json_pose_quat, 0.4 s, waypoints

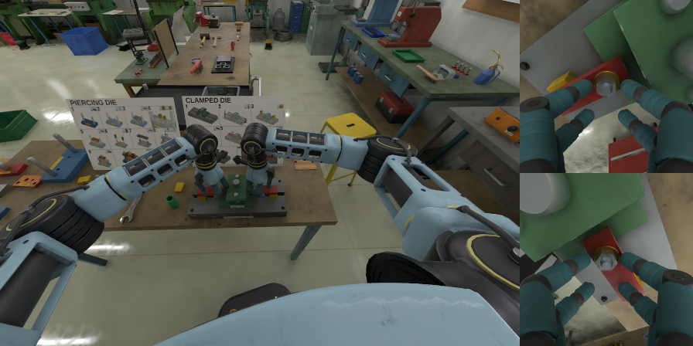R 448 -121 101, -6 -6 -100, 71 -70 0, 29, tips 19 -23 131, 19 22 131, -19 21 131, -19 -21 131. L 484 41 102, -6 6 -100, -72 -69 0, 27, tips 19 22 131, 19 -22 131, -19 -21 131, -19 21 131. Base. Camera 127 -22 624, 59 -18 -79, -28 -96 0
{"right": {"position": [0.448, -0.121, 0.101], "rotation": [0.016, 0.922, 0.384, -0.039], "gripper": 0.029, "thumb": [0.019, -0.023, 0.131], "index": [0.019, 0.022, 0.131], "middle": [-0.019, 0.021, 0.131], "ring": [-0.019, -0.021, 0.131]}, "left": {"position": [0.484, 0.041, 0.102], "rotation": [0.016, -0.919, 0.392, 0.040], "gripper": 0.027, "thumb": [0.019, 0.022, 0.131], "index": [0.019, -0.022, 0.131], "middle": [-0.019, -0.021, 0.131], "ring": [-0.019, 0.021, 0.131]}, "base": [0.000, 0.000, 0.000]}

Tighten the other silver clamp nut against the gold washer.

{"right": {"position": [0.455, -0.126, 0.102], "rotation": [0.024, 0.815, 0.578, -0.034], "gripper": 0.027, "thumb": [0.019, -0.022, 0.131]}, "left": {"position": [0.482, 0.040, 0.102], "rotation": [0.016, -0.930, 0.364, 0.040], "ring": [-0.019, 0.021, 0.130]}}
